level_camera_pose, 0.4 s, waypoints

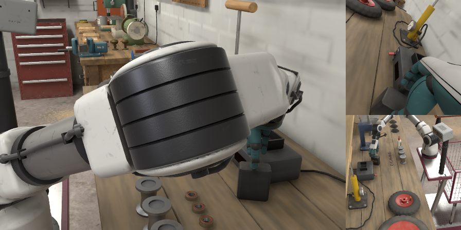R 193 383 723, 0 100 0, 16 0 99, 56, tips 15 11 124, 21 82 125, 4 82 125, -12 83 122. Camera 491, 0 36 93, 100 -1 0
R548596431500600500516500599056t500500500i500500500m500500500r500500500

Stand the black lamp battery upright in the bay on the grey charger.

R548601430500600500515500599056
